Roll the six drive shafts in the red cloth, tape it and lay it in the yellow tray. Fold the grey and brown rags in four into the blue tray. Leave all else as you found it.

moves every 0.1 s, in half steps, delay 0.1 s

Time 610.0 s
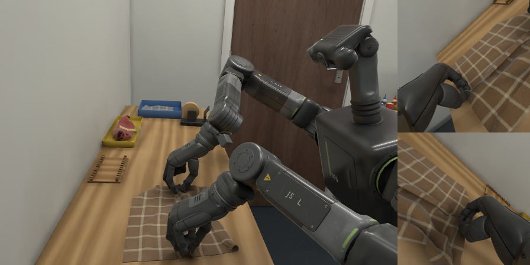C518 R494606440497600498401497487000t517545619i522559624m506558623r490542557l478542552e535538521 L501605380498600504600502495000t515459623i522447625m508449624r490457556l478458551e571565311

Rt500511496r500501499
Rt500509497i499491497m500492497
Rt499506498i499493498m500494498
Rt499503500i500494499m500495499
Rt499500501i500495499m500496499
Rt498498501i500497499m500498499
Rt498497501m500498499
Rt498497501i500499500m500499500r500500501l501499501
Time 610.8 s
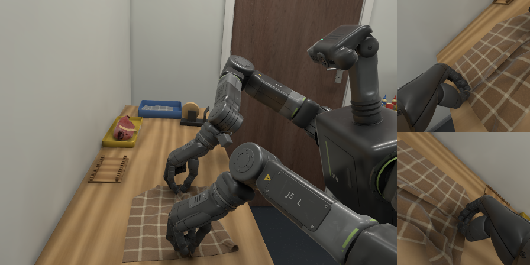C518 R494606440497600498401497487000t517542622i523557624m506556624r490543556l478542551e535538521 L501606380498600504600502495000t515459623i522447625m508449624r490457556l478458551e571565311

Rt499497501m500500501r500499502l501499502
Rt499498501r500499503l501498503
Rt500507498i499496499m500496499r500499503
Rt501517494i498492497m499492497r500500501l500500501
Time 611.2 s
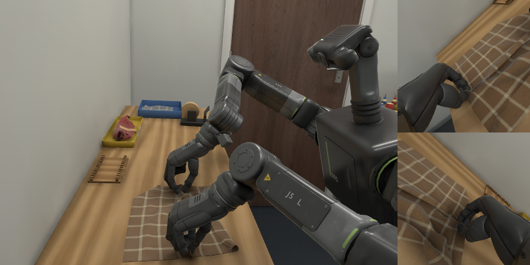C518 R494606440497600498401497487001t516540623i524556625m506556624r490542559l479540553e535538521 L501606380498600504600502495000t515459623i522447625m508449624r490457556l478458551e571565311

Rt502522490i498489495m499489495r500501499l500501499
Ri498489495r500501498l500501498
R504502503t502521490r500501497
Rl500501498
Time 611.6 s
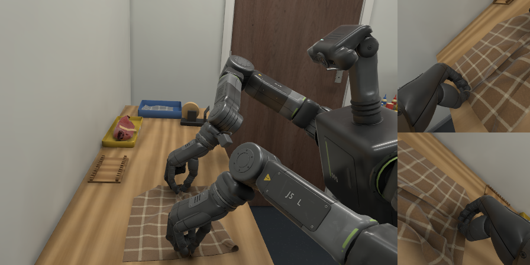C518 R494606440497600498401497487000t517542622i523556624m506555624r490542558l478541553e535538521 L501606380498600504600502495000t515459623i522447625m508449624r490457556l478458551e571565311

Rm499489495
hold
hold
Ri498488495
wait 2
R502498500r499501499
R502494500
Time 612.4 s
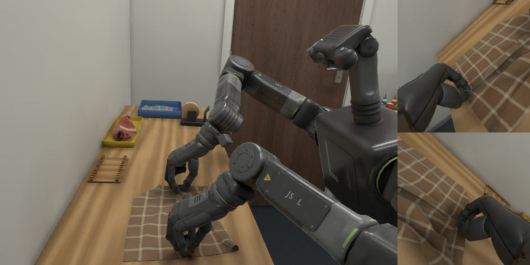C518 R495606441497600498401497486000t517542622i524556624m505554624r490543556l478542551e535538521 L501606380498600504600502495000t515459623i522447625m508449624r490457556l478458551e571565311

R502490500t502521490
R502484500
R502484502
R502488502
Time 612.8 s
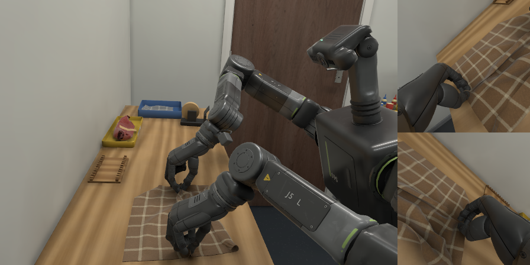C518 R495605440498600498401497486000t517543622i524555624m505553624r490543556l478542551e535537521 L501606380498600504600502495000t515459623i522447625m508449624r490457556l478458551e571565311

R502492502
hold
hold
hold
